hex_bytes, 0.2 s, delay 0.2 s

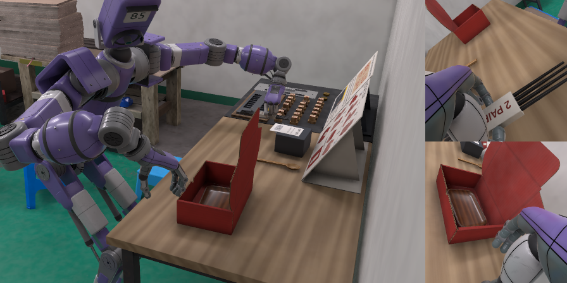R -107 591 946, 0 100 0, 88 0 47, 52, tips 15 14 124, 21 80 125, 4 80 125, -13 81 122. L 257 704 1714, 0 100 0, 34 0 94, 18, tips 17 -24 106, 17 -69 107, 6 -45 63, -10 -43 55. Base. Camera 764, 2 43 90, 100 -4 0

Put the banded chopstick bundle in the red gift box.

8008008008008008007528008008008008008008008008008008008008127617AA8227F777AF95800800800800800800800800800800800800800800800
